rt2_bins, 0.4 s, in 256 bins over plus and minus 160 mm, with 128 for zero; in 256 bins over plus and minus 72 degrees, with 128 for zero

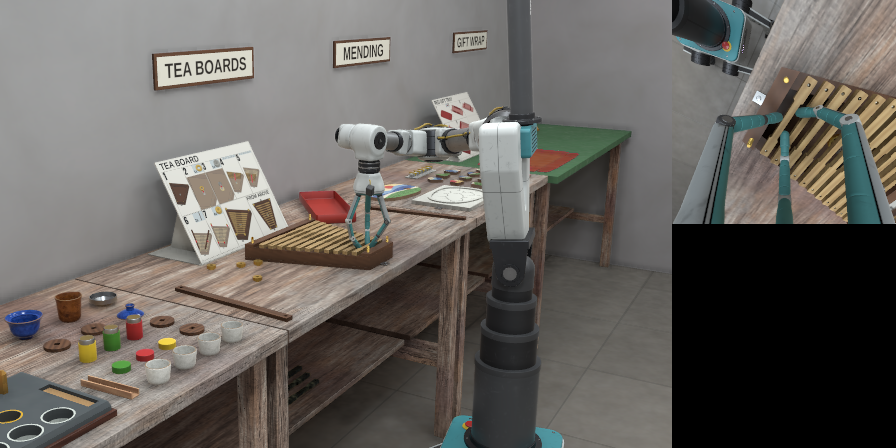R 411 -134 49, -1 0 -100, 98 -19 -1, 28, tips 0 -9 198, 22 15 200, -22 14 200. Base. Camera -212 1920 687, 32 -91 -26, -94 -33 1

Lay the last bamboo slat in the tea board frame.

0 137 107 156 128 128 106 169 128 114 129 133 128 128 124 128 128 128 128 128
